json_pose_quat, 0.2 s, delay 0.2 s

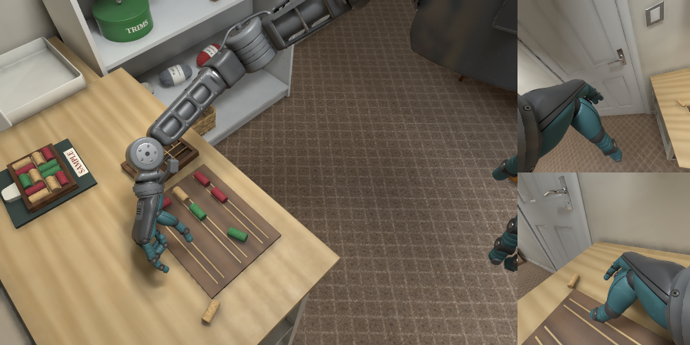R 634 -398 70, 0 64 -77, 100 0 0, 44, tips 15 6 125, 15 87 125, 7 43 74, -10 40 66. L 493 54 454, 5 -11 -99, -98 -19 -3, 96, tips 15 12 123, 21 -106 124, 4 -106 125, -13 -107 122. Base. Camera 808 -76 817, -49 -30 -82, -52 85 -1
{"right": {"position": [0.634, -0.398, 0.070], "rotation": [0.238, -0.666, -0.665, -0.241], "gripper": 0.044, "thumb": [0.015, 0.006, 0.125], "index": [0.015, 0.087, 0.125], "middle": [0.007, 0.043, 0.074], "ring": [-0.010, 0.040, 0.066]}, "left": {"position": [0.493, 0.054, 0.454], "rotation": [0.025, 0.769, -0.636, 0.055], "gripper": 0.096, "thumb": [0.015, 0.012, 0.123], "index": [0.021, -0.106, 0.124], "middle": [0.004, -0.106, 0.125], "ring": [-0.013, -0.107, 0.122]}, "base": [0.000, 0.000, 0.000]}

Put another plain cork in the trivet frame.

{"right": {"position": [0.683, -0.315, 0.058], "rotation": [0.247, -0.641, -0.689, -0.232], "gripper": 0.045, "index": [0.015, 0.088, 0.125], "middle": [0.007, 0.044, 0.073]}}
